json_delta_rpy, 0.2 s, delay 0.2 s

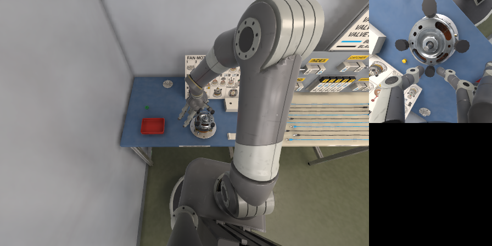R 488 191 136, 11 -9 -99, -76 64 -14, 29, tips 0 -28 176, 30 125 157, 0 25 178, -30 119 162. Base. Camera 3 170 873, 46 10 -88, 21 -98 0

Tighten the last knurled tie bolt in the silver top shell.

{"arm": {"position": {"x": 0.2, "y": 0.4, "z": -0.2}, "rotation": {"roll": -0.1, "pitch": 0.0, "yaw": -0.5}, "grip": 0.13, "thumb": {"thumb_x": 0.0, "thumb_y": 5.9, "thumb_z": 0.3}, "middle": {"middle_x": 0.0, "middle_y": -6.0, "middle_z": 0.1}}}
